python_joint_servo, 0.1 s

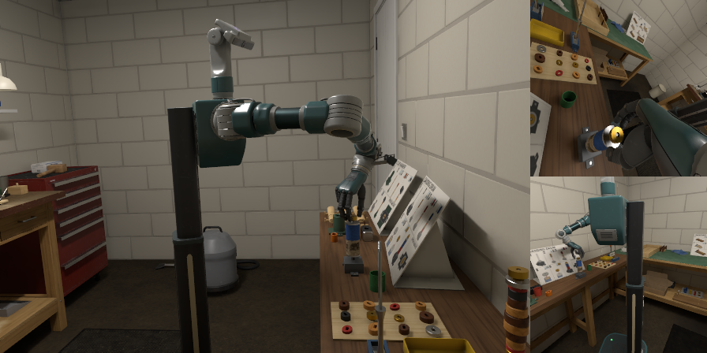R joints 92 43 -113 99 104 -101 -155, 424 -213 184, 0 1 -100, -87 -49 -1, 43, tips 15 18 124, 24 76 125, 6 75 125, -10 40 62, -22 39 56. Torso joints 800. Base. Camera -112 -1448 515, 20 97 -14, 98 -21 -5
arm.servo_j([1.605, 0.748, -1.976, 1.726, 1.816, -1.765, -2.698])
arm.gripper.move(0.043)
arm.move_thumb(0.015, 0.018, 0.124)
arm.move_index(0.024, 0.076, 0.125)
arm.move_middle(0.006, 0.075, 0.125)
arm.move_ring(-0.010, 0.040, 0.062)
arm.move_little(-0.022, 0.039, 0.056)
torso.move(0.800)
base.move(0.000, 0.000, 0.000)

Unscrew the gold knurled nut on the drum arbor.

arm.servo_j([1.603, 0.751, -1.974, 1.722, 1.821, -1.763, -2.690])
arm.gripper.move(0.040)
arm.move_thumb(0.015, 0.019, 0.124)
arm.move_index(0.024, 0.075, 0.125)
arm.move_ring(-0.010, 0.039, 0.063)
arm.move_little(-0.021, 0.039, 0.057)
